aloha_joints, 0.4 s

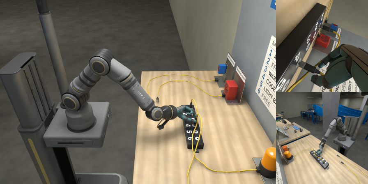R joints 17 33 4 112 -50 -46 -42, 622 -27 78, 87 -24 -42, 32 94 12, 11, tips 13 22 104, 13 56 105, 5 36 60. Torso joints 524. Base. Camera 417 -850 773, -6 83 -55, 100 4 -4
[0.290, 0.568, 0.073, 1.948, -0.873, -0.811, -0.741, 0.14, 0.013, 0.022, 0.104, 0.013, 0.056, 0.105, 0.005, 0.036, 0.060, 0.524, 0.000, 0.000, 0.000]

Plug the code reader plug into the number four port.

[0.288, 0.579, 0.073, 1.939, -0.871, -0.811, -0.744, 0.04, 0.013, 0.029, 0.104, 0.013, 0.050, 0.105, 0.005, 0.036, 0.062, 0.524, 0.000, 0.000, 0.000]
